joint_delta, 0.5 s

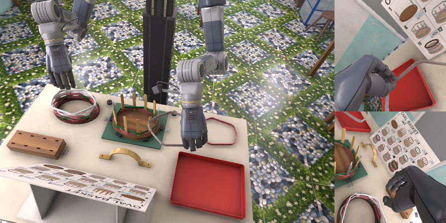R joints 72 29 -63 117 45 -91 -16, 430 -233 218, 0 0 -100, 87 49 0, 17, tips 15 31 124, 21 63 126, 4 63 125, -13 63 121, -28 66 109. L joints 25 34 -41 90 -2 -81 20, 586 224 188, 4 19 -98, -99 -11 -6, 0, tips 15 -40 124, 22 -52 126, 3 -52 125, -13 -47 121, -28 -49 110. Torso joints 660. Base. Camera 977 170 813, -63 -5 -77, -16 98 7

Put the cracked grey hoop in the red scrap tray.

R500500500500500499500499t500500500i500500500r500499500l500500500 L556607544296610640380500t501489496i498507497m500504498r500500500l500500500 B500500500
